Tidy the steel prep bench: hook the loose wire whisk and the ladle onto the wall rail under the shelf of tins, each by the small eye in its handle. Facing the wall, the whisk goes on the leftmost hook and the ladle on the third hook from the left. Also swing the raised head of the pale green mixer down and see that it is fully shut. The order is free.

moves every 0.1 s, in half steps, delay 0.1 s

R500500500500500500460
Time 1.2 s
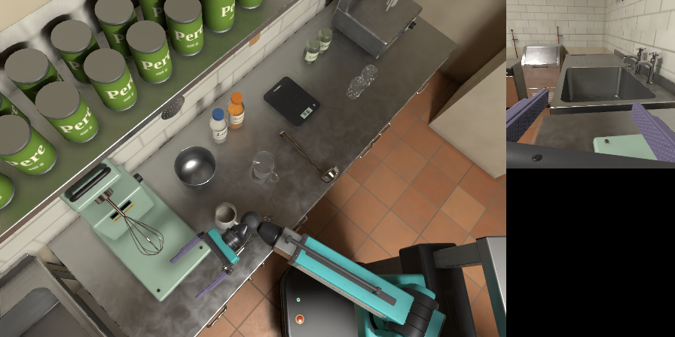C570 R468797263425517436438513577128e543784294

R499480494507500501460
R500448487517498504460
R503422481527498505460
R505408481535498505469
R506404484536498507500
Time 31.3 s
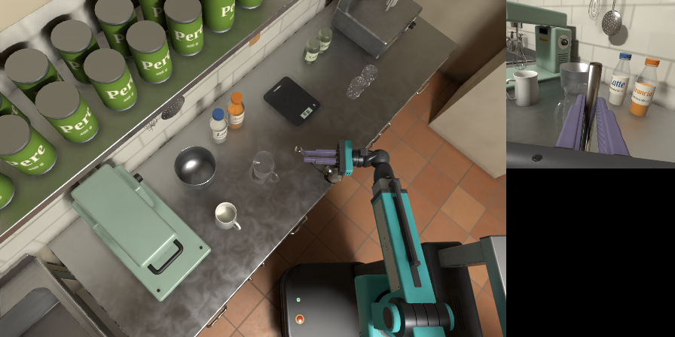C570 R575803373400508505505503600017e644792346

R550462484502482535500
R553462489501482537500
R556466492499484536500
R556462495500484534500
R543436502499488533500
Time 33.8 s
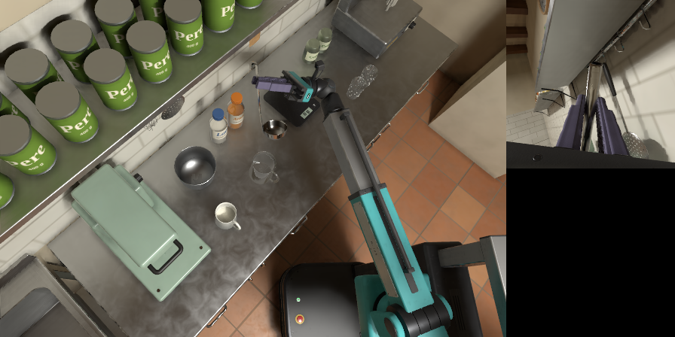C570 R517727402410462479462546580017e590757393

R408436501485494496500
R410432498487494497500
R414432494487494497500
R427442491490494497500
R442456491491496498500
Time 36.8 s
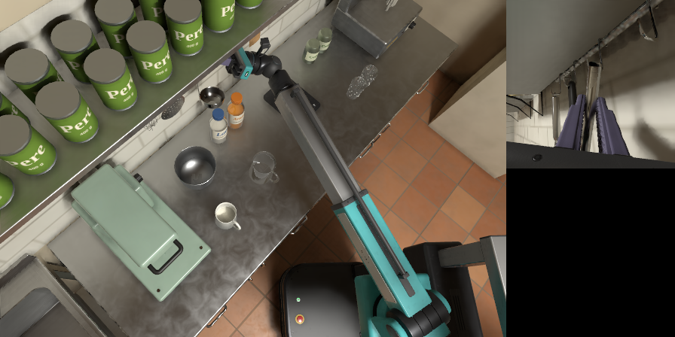C570 R473711416412456484471525592017e547745405

hold
R501504498501500498525
hold
hold
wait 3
R500500500500498500524
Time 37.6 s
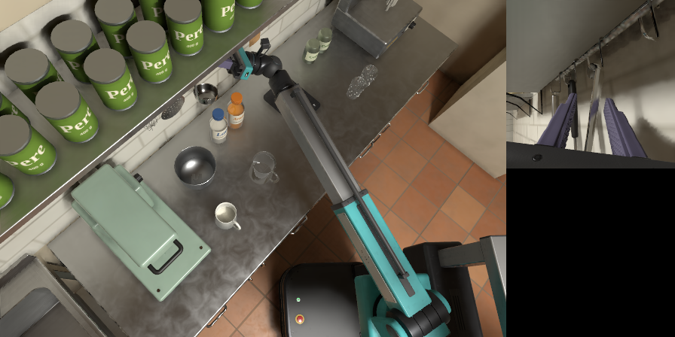C570 R473712416411457484471524593042e547745405

hold
hold
hold
hold
hold
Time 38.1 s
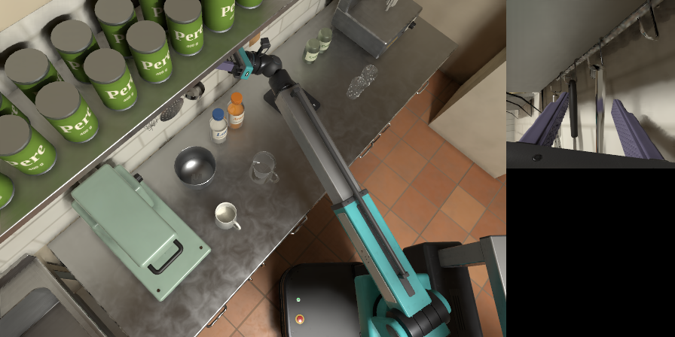C570 R473712416412457483470524592066e547745406

hold
hold
hold
hold
R526512500
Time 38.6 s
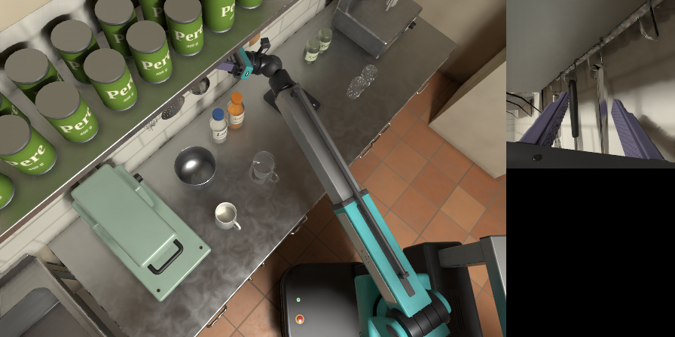C570 R473712416412457483471524592066e547745406

R551522498500500500534
R568522487
R571514468
R574508452
R574506445
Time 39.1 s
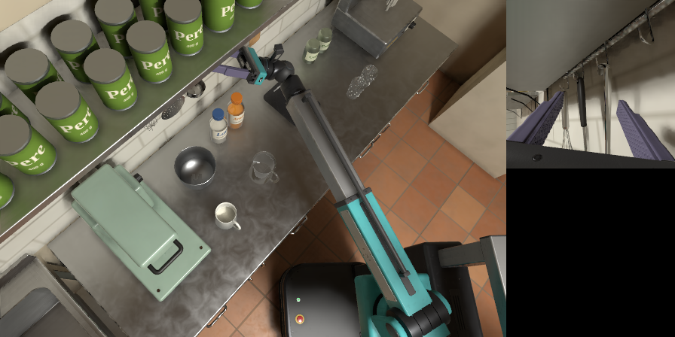C570 R488716412411457484471524592100e562749399

R566506448
R555504459
R530502476
R510500491
hold
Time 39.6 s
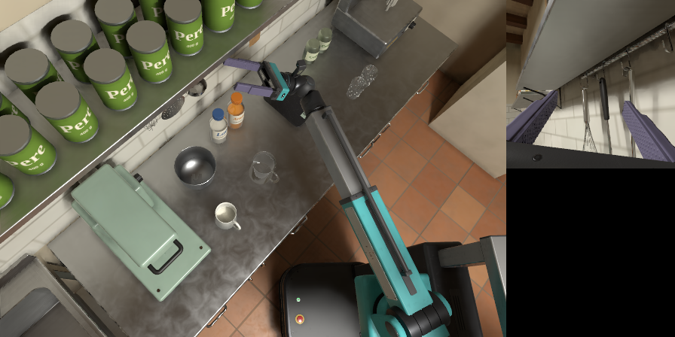C570 R501717401411457484471524593100e573750390

hold
hold
hold
hold
hold
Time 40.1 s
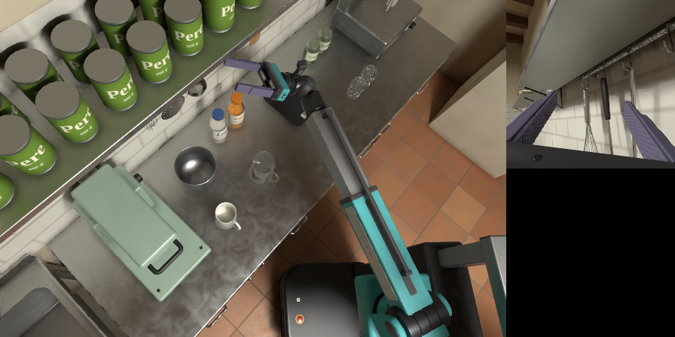C570 R501717401412457483471524592100e573750390

hold
hold
hold
hold
hold
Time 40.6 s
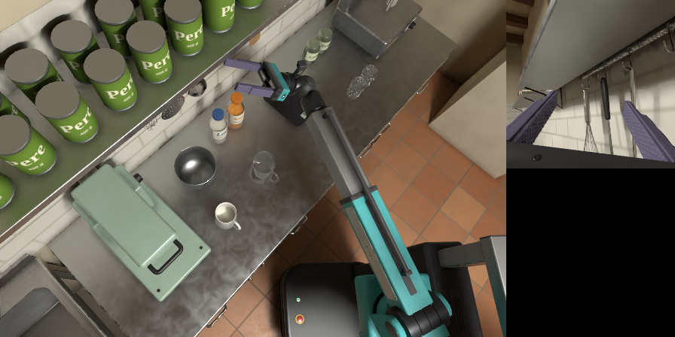C570 R501717401412457483470524592100e573750390

done
